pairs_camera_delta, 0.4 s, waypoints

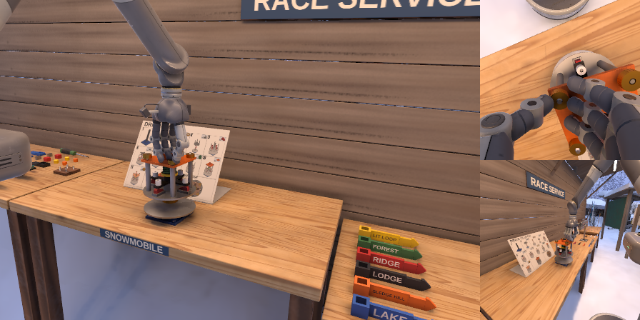R -209 -16 984, -4 96 27, -69 -22 69, 18, tips 0 -21 176, 30 18 178, 0 20 179, -30 18 178. Base. Camera 496, 5 -96 -27

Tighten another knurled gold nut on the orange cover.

position x=+0 y=+5 z=+2 rotation rx=-2.4 ry=+50.3 rz=+14.4 grip=-15 thumb thumb_x=+0 thumb_y=+0 thumb_z=+1 index index_x=+0 index_y=+0 index_z=+0 middle middle_x=+0 middle_y=-5 middle_z=-2 ring ring_x=+0 ring_y=+0 ring_z=+1 | base forward=+0 left=+0 turn_left=+0.0
